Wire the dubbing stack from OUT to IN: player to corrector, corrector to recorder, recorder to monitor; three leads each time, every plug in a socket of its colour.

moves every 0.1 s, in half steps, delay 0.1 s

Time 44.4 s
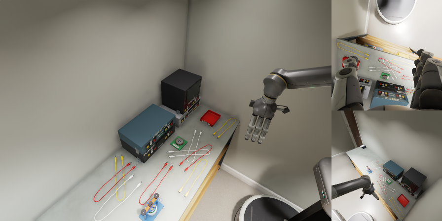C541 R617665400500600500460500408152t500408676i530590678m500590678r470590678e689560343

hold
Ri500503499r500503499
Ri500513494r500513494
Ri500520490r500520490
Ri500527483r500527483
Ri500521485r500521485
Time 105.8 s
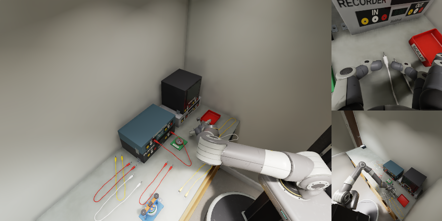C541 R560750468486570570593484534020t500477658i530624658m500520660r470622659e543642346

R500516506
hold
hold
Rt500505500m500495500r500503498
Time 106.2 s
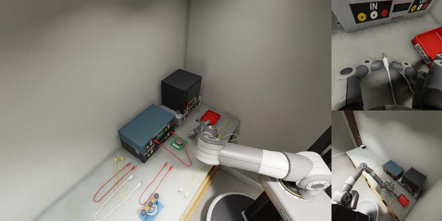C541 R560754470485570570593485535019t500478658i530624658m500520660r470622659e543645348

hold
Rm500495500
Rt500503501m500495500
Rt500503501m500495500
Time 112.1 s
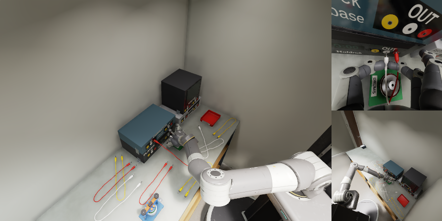C541 R511745447467566567566465567004t500484658i530594676m500511661r470594676e543651314

hold
hold
hold
R500500500501502501500
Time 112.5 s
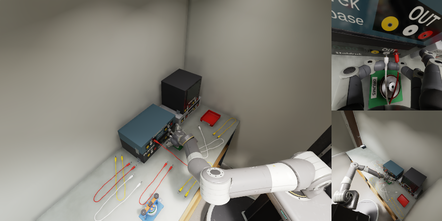C541 R510745447466566567566466567004t500484658i530594676m500511661r470594676e543651315

R503500503504502504500
R502500506504502504500
R502500506504502504500
R501498507t500512493m500481488
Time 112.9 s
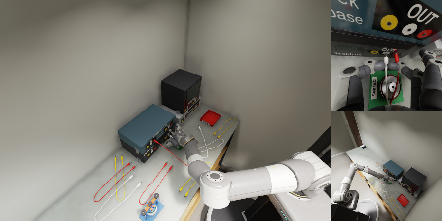C541 R510745447466564569568466565004t500484658i530594676m500512661r470594676e543655312

R498500507t500514491m500478484
R494500508t500516490m500474481
R494500508t500518488m500471478
R491500508t500520486m500469475
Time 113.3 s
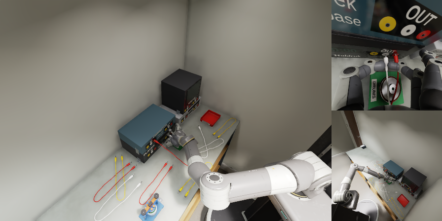C541 R510745448465563570568466565004t500484658i530594676m500512661r470594676e543656313

R491500508t500522485m500466472
R490500509
R490500509
hold
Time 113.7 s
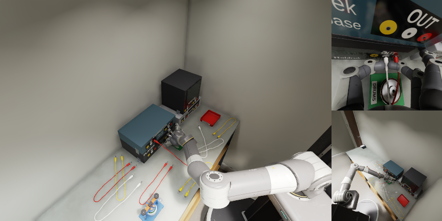C541 R509745449466563570569466564004t500484658i530595676m500512661r470594676e543655314

R491500508
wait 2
R496500504t500512493m500480487
R501500501500500500500t500499500m500499500
Rt500498500m500501500
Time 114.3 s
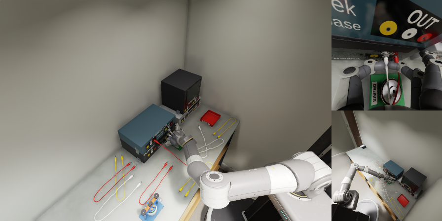C541 R508745449466562570569466564004t500484658i530595676m500512661r470594676e543656314

R503502500500498500500t500497500m500503500
R507504493507492505500t500496500m500505500
R510504491512488511500t500494500i500508496m500508500r500509496
R510502491515486514500t500497500i500517491m500505499r500519490
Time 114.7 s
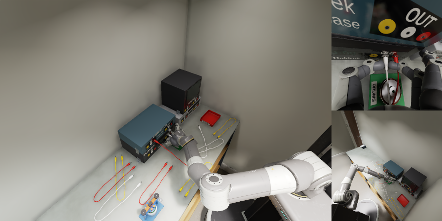C541 R509746449464560571569466564009t500482658i530595676m500514661r470594676e543660311

R510502496515486514500i500517490r500519489
R507504499513488512500i500519488r500515490
R504502499511490512500i500514490r500511491e547614474
R503502497507494507500i500510492r500510492e545598481
